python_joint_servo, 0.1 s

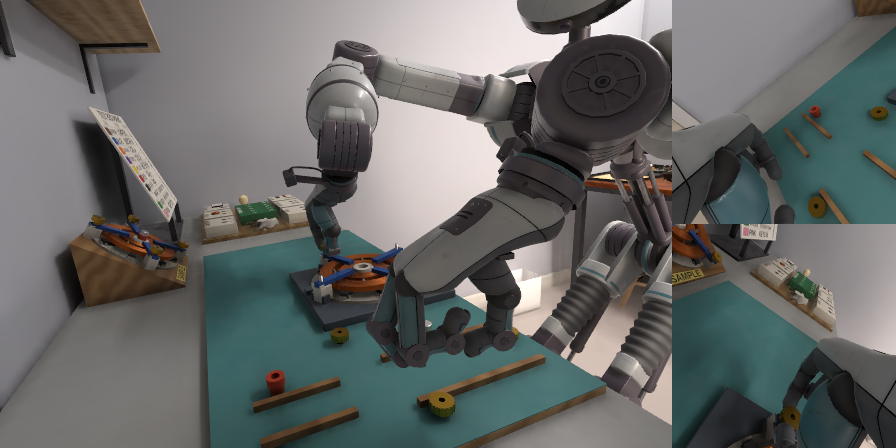R joints 142 19 -121 97 97 -103 161, 716 -93 65, -3 -3 -100, -2 -100 3, 8, tips 24 37 133, 27 76 135, 9 55 78. L joints 145 70 -118 112 72 -51 40, 738 358 88, -1 0 -100, -99 16 1, 19, tips 24 -31 133, 25 -86 135, 9 -54 93. Torso joints 362. Base. Camera 923 626 313, -30 -92 -25, -94 33 -9
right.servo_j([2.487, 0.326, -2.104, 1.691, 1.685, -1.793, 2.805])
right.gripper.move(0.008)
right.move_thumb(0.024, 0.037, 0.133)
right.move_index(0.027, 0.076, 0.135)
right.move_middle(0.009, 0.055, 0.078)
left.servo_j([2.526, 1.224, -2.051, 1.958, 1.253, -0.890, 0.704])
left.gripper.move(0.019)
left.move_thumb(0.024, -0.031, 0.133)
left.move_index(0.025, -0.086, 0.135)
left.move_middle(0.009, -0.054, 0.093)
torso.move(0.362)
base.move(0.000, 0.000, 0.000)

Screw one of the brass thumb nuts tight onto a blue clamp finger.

right.servo_j([2.507, 0.359, -2.098, 1.757, 1.632, -1.748, 2.758])
right.move_thumb(0.024, 0.036, 0.133)
left.servo_j([2.528, 1.226, -2.051, 1.961, 1.252, -0.892, 0.705])
left.move_thumb(0.024, -0.030, 0.134)
left.move_index(0.026, -0.086, 0.135)
